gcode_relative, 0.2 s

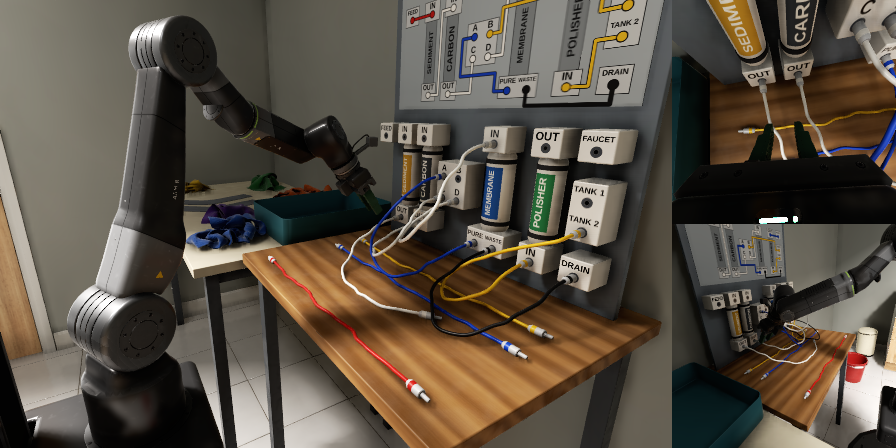R 645 147 932, 57 -6 -82, -11 -99 -1, 29. Base. Camera 91 -628 1171, 48 83 -29, 87 -50 -1

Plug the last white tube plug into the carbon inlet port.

G91 G1 X-42.9 Y-17.8 Z12.0 A0.5 B3.3 C-4.3 S29.0
